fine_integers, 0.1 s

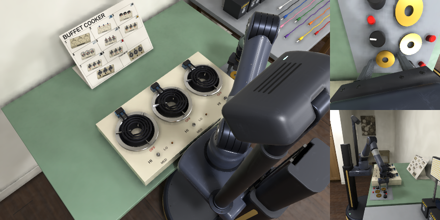R 325 -412 17, 0 0 -100, -97 -24 0, 67. Base. Camera -62 429 1118, 37 -33 -87, -66 -75 0
32480,-41230,1735,-24754,19340,39,6721,0,0,0

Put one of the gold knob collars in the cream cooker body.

32513,-41149,1778,-24747,19335,187,4221,8,11,-1
